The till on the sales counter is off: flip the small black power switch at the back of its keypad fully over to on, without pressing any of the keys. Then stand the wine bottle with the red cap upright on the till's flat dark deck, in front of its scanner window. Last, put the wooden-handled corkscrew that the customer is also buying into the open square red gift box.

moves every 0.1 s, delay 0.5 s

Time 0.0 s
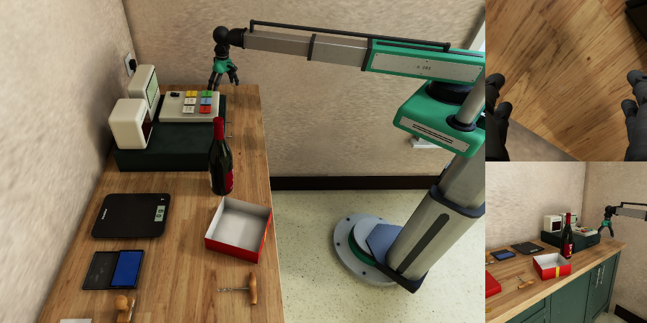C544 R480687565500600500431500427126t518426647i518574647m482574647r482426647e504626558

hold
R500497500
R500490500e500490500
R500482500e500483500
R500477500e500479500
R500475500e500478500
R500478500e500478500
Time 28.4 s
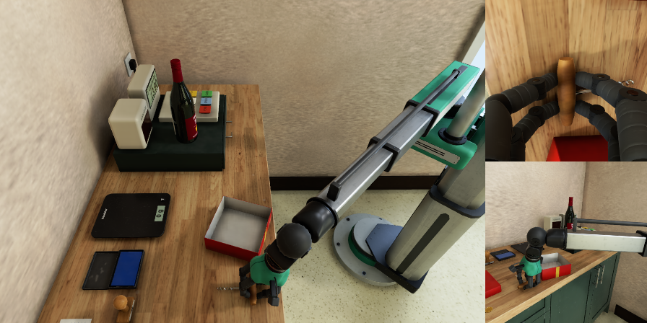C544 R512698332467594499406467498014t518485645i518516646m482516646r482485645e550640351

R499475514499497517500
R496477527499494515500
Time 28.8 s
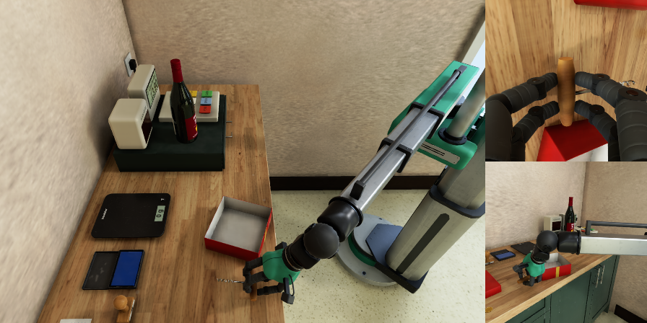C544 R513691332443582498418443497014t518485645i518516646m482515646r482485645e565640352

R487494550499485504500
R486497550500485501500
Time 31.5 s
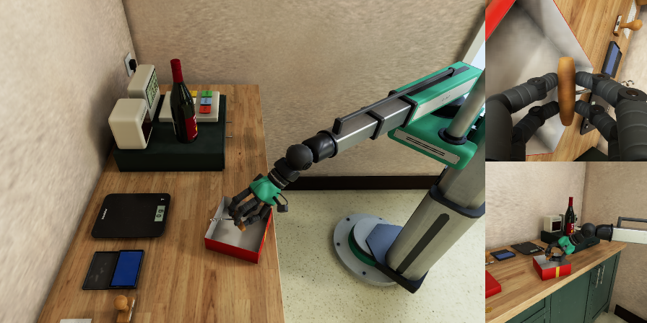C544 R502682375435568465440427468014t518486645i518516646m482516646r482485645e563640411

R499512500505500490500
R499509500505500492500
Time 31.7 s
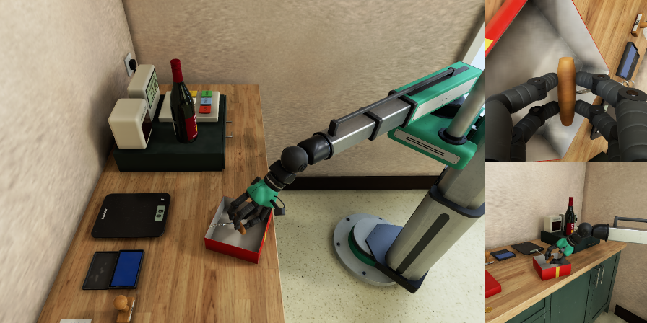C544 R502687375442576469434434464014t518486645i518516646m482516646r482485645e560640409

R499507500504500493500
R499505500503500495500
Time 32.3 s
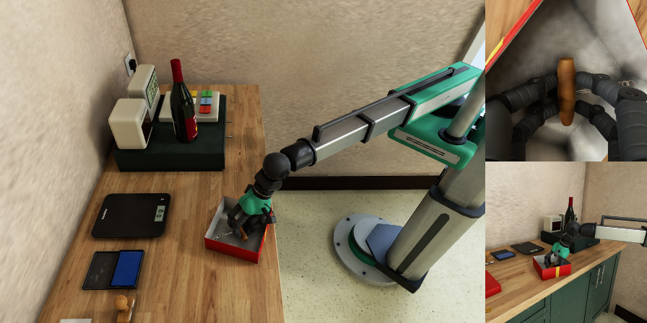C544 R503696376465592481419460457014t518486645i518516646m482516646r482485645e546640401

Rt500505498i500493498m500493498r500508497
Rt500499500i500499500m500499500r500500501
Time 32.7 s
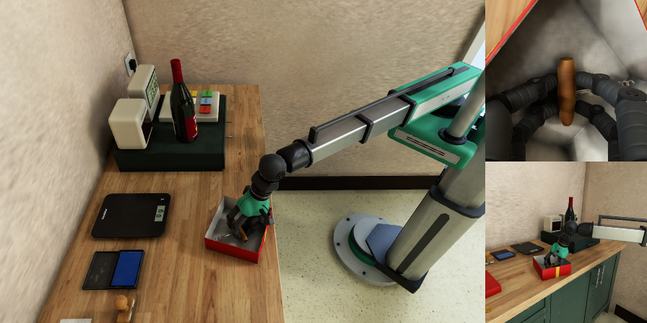C544 R503697376467593482418462456014t518486645i518516646m482516646r482485645e544640401

Rt500497500i500504500m500504500r500497500
Rt500496501i500505500m500506500r500495500
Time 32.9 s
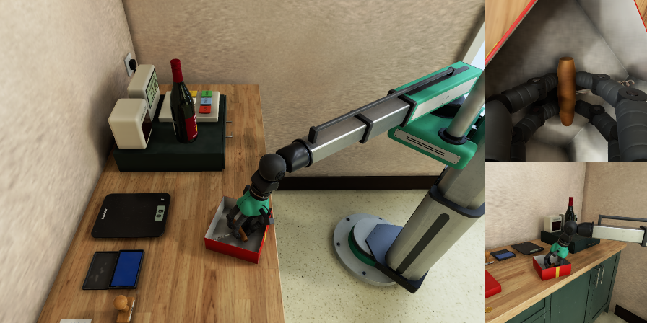C544 R503697376467593482418463456014t518486645i518516646m482516646r482485645e544640401

Rt500495501i500504500r500495501
Rt500495502i500503500r500496501
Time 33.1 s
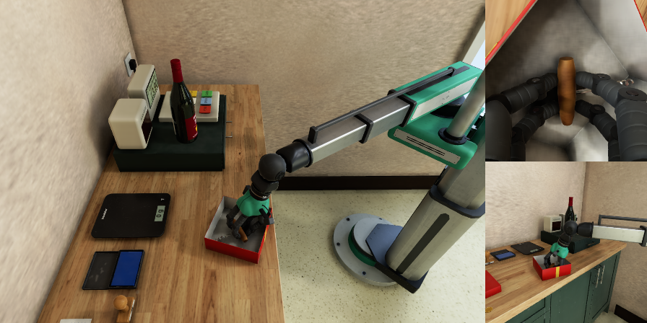C544 R503697376467593482418462456017t518484645i518517647m482517647r482484646e544640401

Rt500494502m500502500r500495501
Rt500493502r500495501
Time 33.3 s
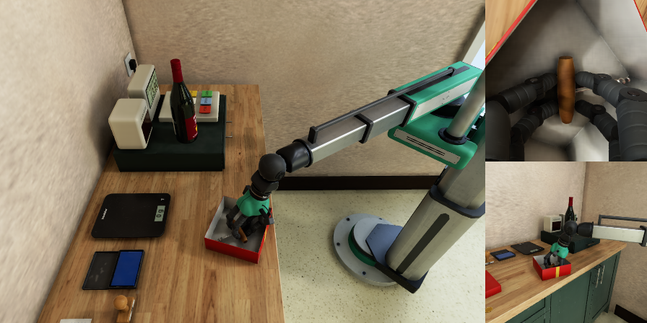C544 R503697376467593482418462456021t518482645i518519647m482518647r482482646e544640401

Rt500492502r500494501
Rt500491502r500494501
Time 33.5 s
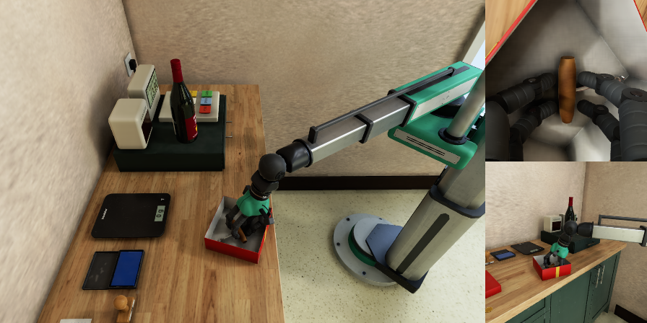C544 R503697376467593482418462456024t518481645i518521647m482521647r482481646e544640401

Rt500490502r500493501
Rr500493502
Rt500489503r500493502
R501500500t500489503r500493502
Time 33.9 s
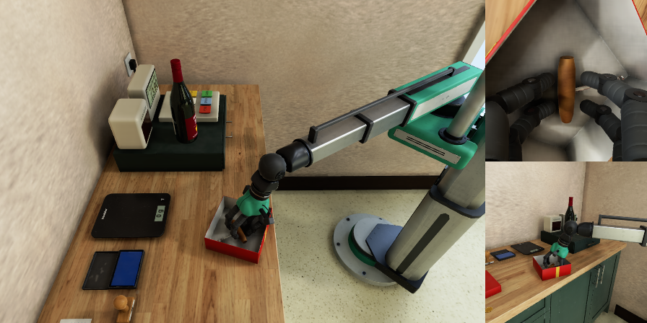C544 R503697376467593482418462456027t518480645i518524647m482524647r482479646e544640401

R501496500t500489503r500492502e502495499
R500489500t500488503e501489499
R500482500e501482499
R500475500t500502500r500503500e503479500
R500471500t500507499r500505499e505478502
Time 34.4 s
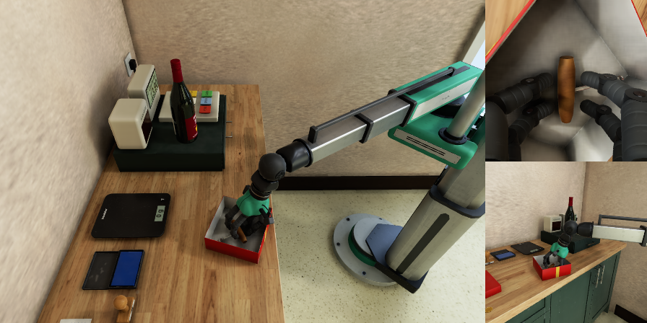C544 R503697376467593482418462456028t518479645i518524647m482524647r482478646e544640401

R500472500t500508498e504478501
R500472500e502478500
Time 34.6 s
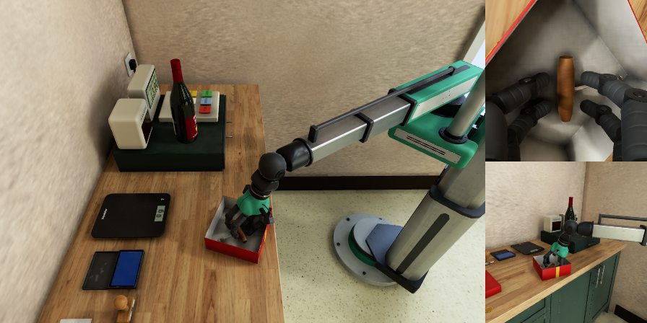C544 R503696376467593482418463456035t518473647i518524647m482524647r482473647e544639401

R500474500e501479500
R500474500e501479500
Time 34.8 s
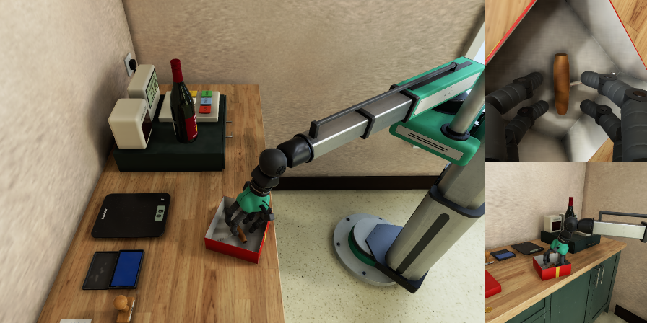C544 R503691376467593482418462456040t518468648i518524647m482524647r482471648e544635401

R500473500e501479500
R500474500e501479500
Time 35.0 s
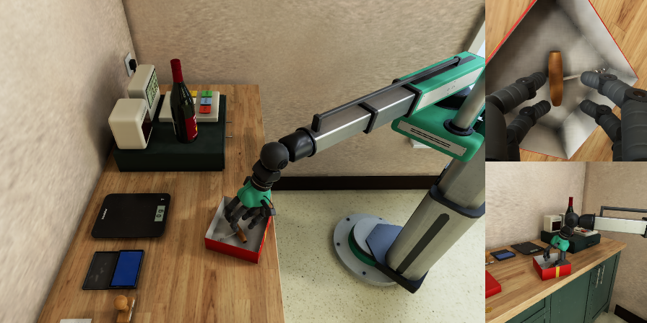C544 R503684376466592481419461457033t518474647i518524647m482524647r482475647e545628401

R500474500e501479500
R500475500e500479499
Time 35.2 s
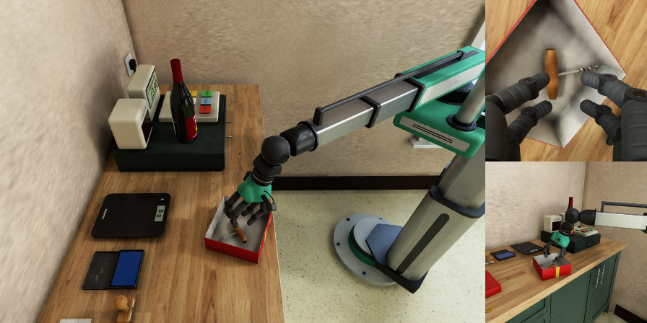C544 R503681376466592481419461457032t518476647i518524647m482524647r482475647e545625401

R500479500e498479498
R500486500e498485498
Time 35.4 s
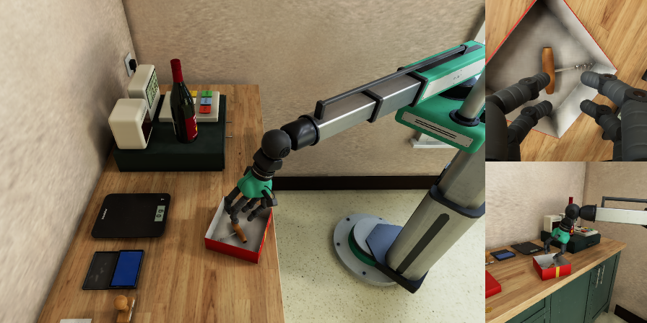C544 R503676376466592481419461456032t518476646i518524647m482524647r482475647e545620401

hold
R500500500
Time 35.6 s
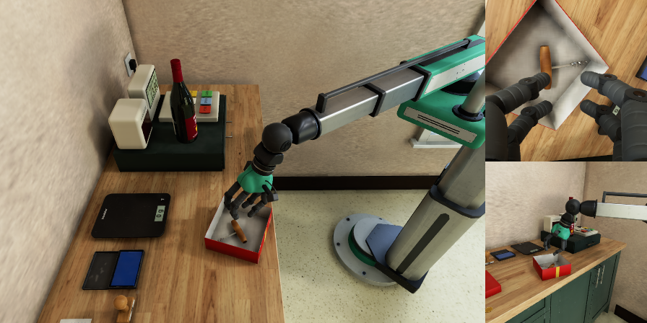C544 R503671376466592481419461456032t518476646i518524647m482524647r482475647e545615401

hold
hold
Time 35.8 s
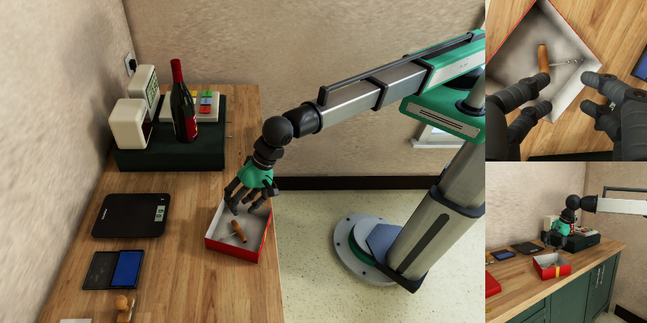C544 R503666376466592482419462456032t518476646i518524647m482524647r482475647e545610401

hold
hold
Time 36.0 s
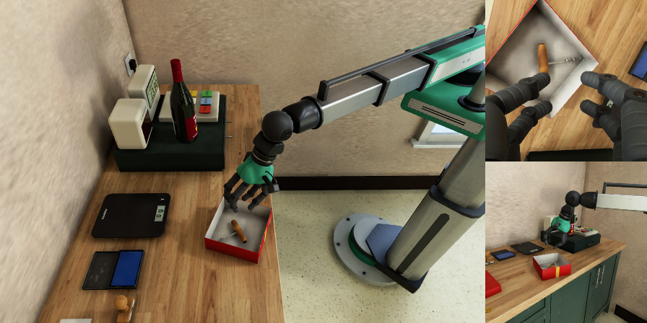C544 R503663376467593482418462456032t518476646i518524647m482524647r482475647e544606401

hold
hold
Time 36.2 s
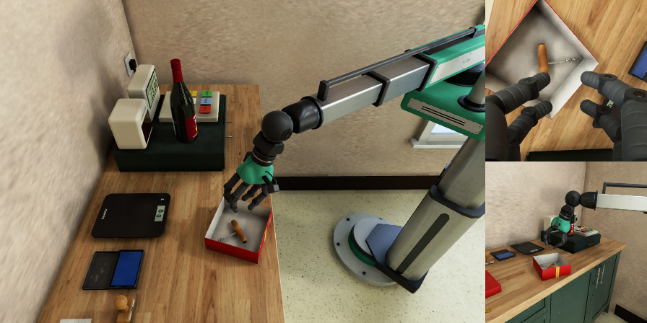C544 R503663376467593482418462456032t518476646i518524647m482524647r482475647e545606401

hold
hold
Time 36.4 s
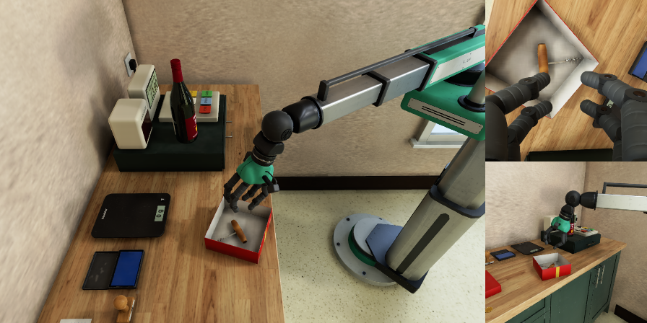C544 R503663376467593482418462456032t518476646i518524647m482524647r482475647e545606401

hold
hold
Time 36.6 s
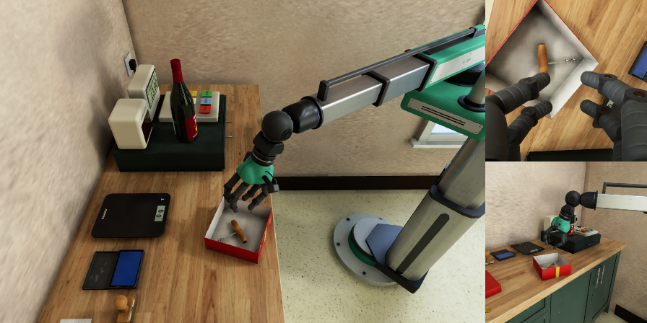C544 R503663376467593482418462456032t518476646i518524647m482524647r482475647e545606401

hold
hold
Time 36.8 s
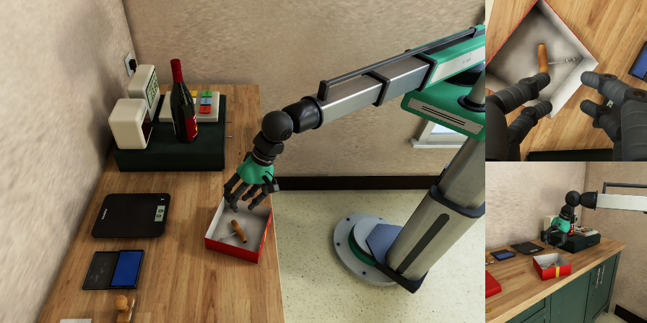C544 R503663376467593482418462456032t518476646i518524647m482524647r482475647e545606401

done
